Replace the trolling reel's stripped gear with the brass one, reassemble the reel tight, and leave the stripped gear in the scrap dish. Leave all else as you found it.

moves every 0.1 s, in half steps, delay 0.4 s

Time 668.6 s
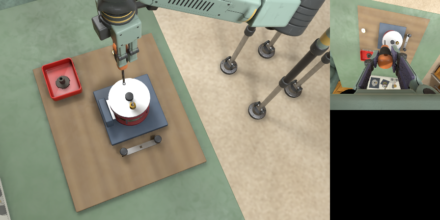C571 R485670341500600500557500418031e570641351

R496500499500382500500
R496502499500390500500
R500508500501428502500e501508491
R502514499
R500512500500496500500
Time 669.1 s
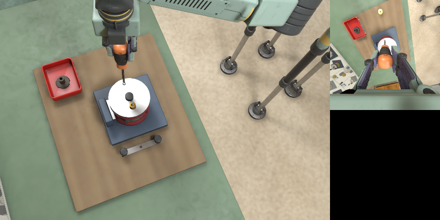C571 R484670342500600500599500512031e568641351

hold
hold
hold
R501508496502544499500
R504508499500588500500
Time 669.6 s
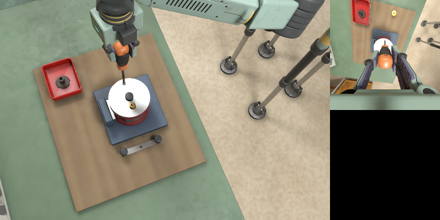C571 R484671342499600500585501552031e569642350

R504508499500610500500e501512489
R504508499500612500500e501510491
R502508499499612498500e498512492
R501506497499610498500e498514494
R505506494500610500500
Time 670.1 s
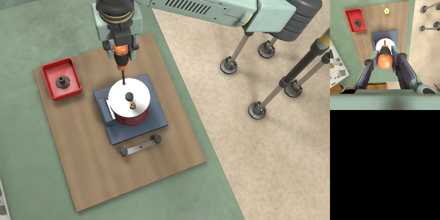C571 R485671342499600500599501515031e568643349

R502506493502610499500
R503506495500612500500e496512493
R497506497499610498500
R500506494500612500500
R500506494500612500500e496510495
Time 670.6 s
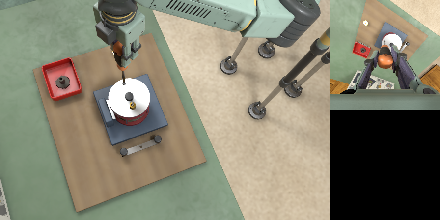C571 R486671341499600500566501425031e569646348

R499506496500612500500
R499506498498612501500
R495506497499612498500e494508502
R497506497500612500500
R497506497500612500500e496504499
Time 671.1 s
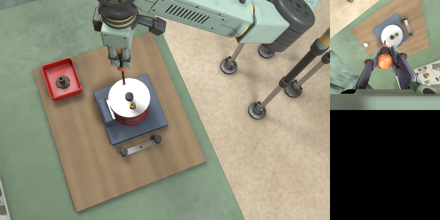C571 R486671340499600500474500403031e567649347

R495506497500610500500
R494506500499584498500e497500505
R494506500499556498500
R498506501500544500500
R498506501500542500500
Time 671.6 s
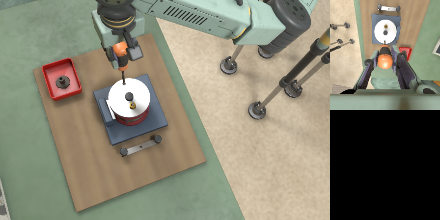C571 R485671340499600500405499469031e566651347

R500500500500500500500
hold
hold
hold
hold
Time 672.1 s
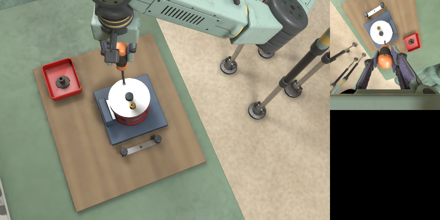C571 R484671340500600500401500511031e565651347

R500494500e502488506
R500486500e501480510
R500480500e500478513
R500478500e500480513
R503484501499508503500e501486504
R504486505497522503500e510492499
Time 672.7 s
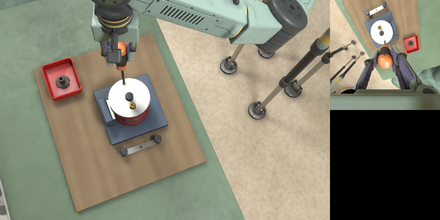C571 R484671340500600500400500503031e565650348

R509482510494546506500e518492490
R515476508492564509500e531492484
R525472500490578514500e547496470
R534474487487580519500e565502459
R544488461483556524500e594516445
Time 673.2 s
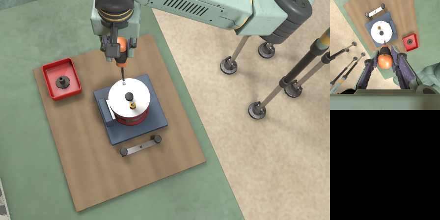C571 R485667340499600499401499510031e566646350

R554502433482530531500e621528439
R562514416484514536500e633544437
R561520414484510536500e632560446
R556524417484508535500e622570460
R556528417484508535500e618582469
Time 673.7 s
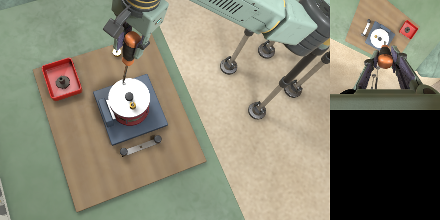C571 R492661338482598492425492566031e581646341

R555540422484508536500e619598477
R552554431482508537500e613614487
R547572443482508537500e607630500
R542584460482506537500
R534594475482504537500
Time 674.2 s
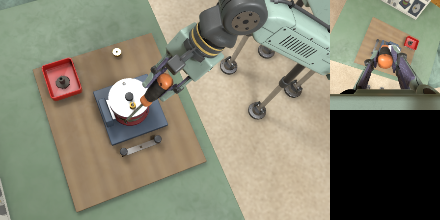C571 R507666316450584480437481575031e615662328

R529596485484504535500
R524600490485504532500e561654561
R518598497486502529500e548648573
R514598498486502529500e533644586
R511602496486502529500e526636597
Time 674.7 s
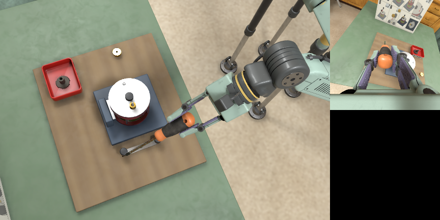C571 R519685303424559471449475583031e641698330

R509594495488502527500e535588585
R506588498489500524500e548536565
R505578496490500522500e550498539
R503570497493500519500e543480518
R501560497494500514500e532474501
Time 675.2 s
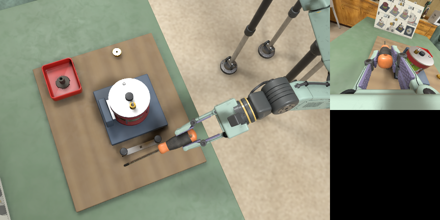C571 R524712301411530467459474587031e652737351

R500546500497500509500e522476495
R501530497499502504500e511482494
R501518497e506486494
R500510500e503494497
R500504500e502500499
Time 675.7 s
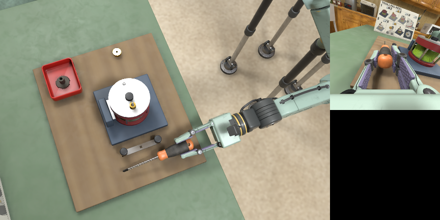C571 R525730301407511465464474589031e663739361

Re500500500
R500500500500500500500e502498499
Re501500502
hold
hold
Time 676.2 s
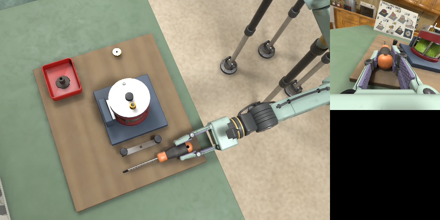C571 R525736301406507466465474590031e664736360

R500502500498500501513
hold
hold
R500500500
R500498500502500499500
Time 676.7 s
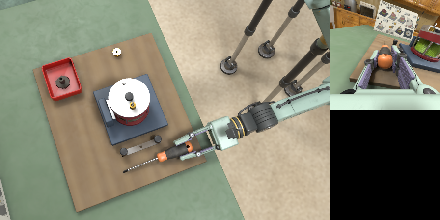C571 R525736301406507466465474590031e664736360

R500484500503500497500e502490493
R498464501504500492500e502476480
R489440497507500481500e496446455
R474426496513500469490e479414427
R456436493518498457500e454386406
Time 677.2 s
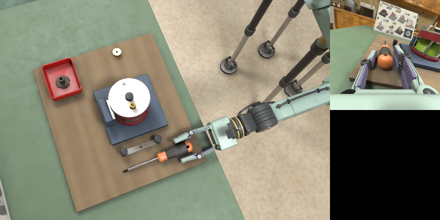C571 R525737301406507466465474590044e664736360

R443456491522496451500
R438470488526494448500
R440478489527492452500
R446478496530484457500
R453482498536474461500
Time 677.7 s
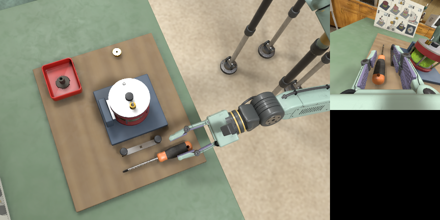C571 R520723300410530467459474588040e660719346

R466488504545454469500
R475494508553436475497e395430487
R485500513557422480497e408442495
R493502517556414485497e420462500
R495504516555408487500e425476503
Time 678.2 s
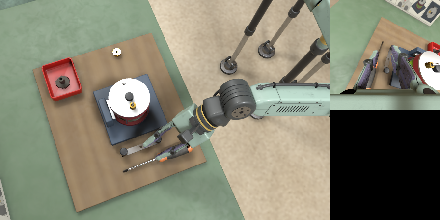C571 R505717297435571473439472574034e633688327

R492506515551404488500e428480506
R491512511543400491500e435482508
R490514509535398491500e440488508
R491518505527394492500e444494509
R490520501522392491500e443494512
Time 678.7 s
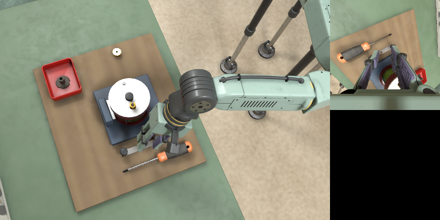C571 R501716301466592481406465498031e610675326

R489522499520392490500e442494514
R488518502518394490500e444498515
R490518501517402493500e454506512
R490516501515414493500e460508513
R494512500509440495500
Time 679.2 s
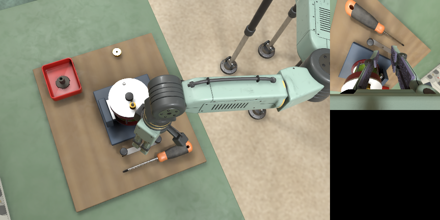C571 R498720303487599490450484415031e594672328

R496506501505460496500
R500504500504482499500
R498502501502494499500
hold
hold
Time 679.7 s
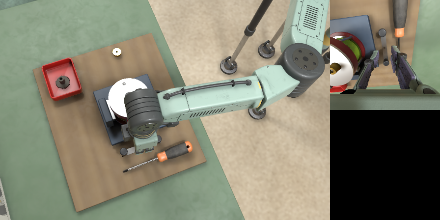C571 R496725303499600499527499404031e582673331

R502512499500502500496
R500528500
R500544500
R500550500
R500544500e503516497
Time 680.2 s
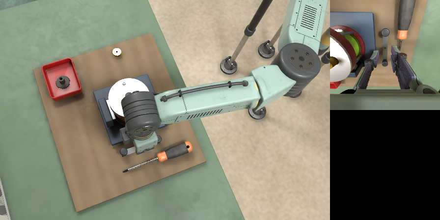C571 R496725303500600500535500406031e581674331

R500532500
R500516500
hold
hold
R500500500500500500483
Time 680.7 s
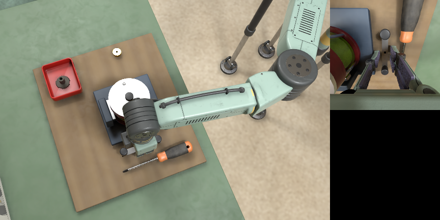C571 R496735303500600500534500406027e581679330

hold
hold
hold
hold
hold
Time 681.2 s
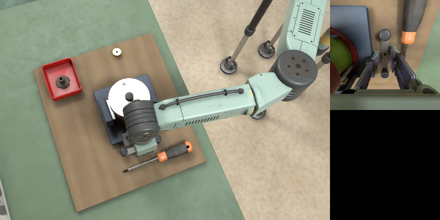C571 R496737303500600500534500406027e582680330

hold
R500500500500500500490
hold
hold
hold
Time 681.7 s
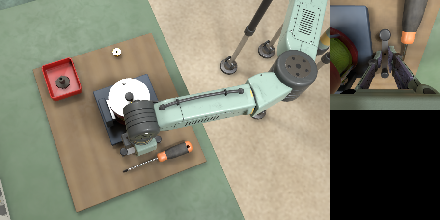C571 R496737303500600500534500406016e582680330

hold
R500486500
R500468500
R500438500
R500414500
R498402501e490450514
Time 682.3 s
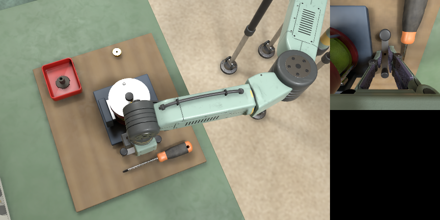C571 R496737303500600500534500406015e582680330

R499400503e486446517
R499402509e487448519
R494410521
R488436550
R482468577
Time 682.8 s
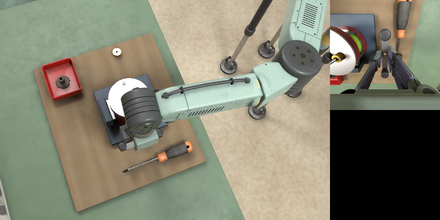C571 R496720303500600500534500406015e580672332

R481490588e503488503
R483502581500500500500e501492502
R490514554e504502499
R493520525
R498516507
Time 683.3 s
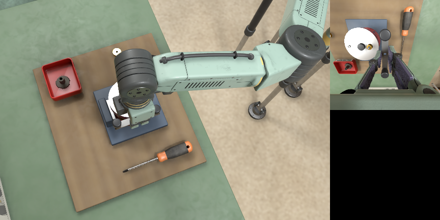C571 R493701315500600500534500406015e578662335

hold
hold
hold
R499502498
R499504498
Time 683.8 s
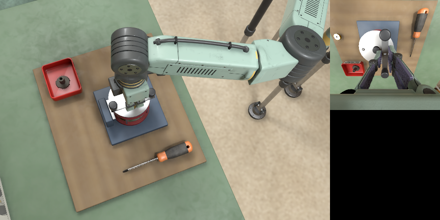C571 R490704325500600500534500406015e578662335

R500508500
R500510500
R500510500
R500510500
R500510500
R500510500
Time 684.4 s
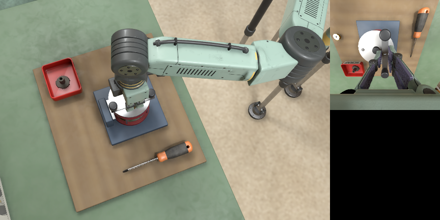C571 R490705325500600500534500406015e578663335

R500510500
R502512499
R500510500
R500500500
hold
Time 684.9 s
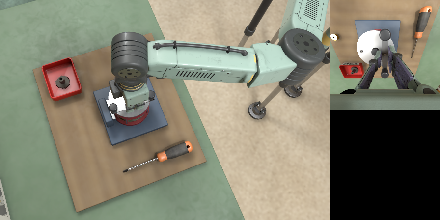C571 R490708325500600500534500406015e578664334

hold
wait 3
R500500500500500500511
hold
hold
hold
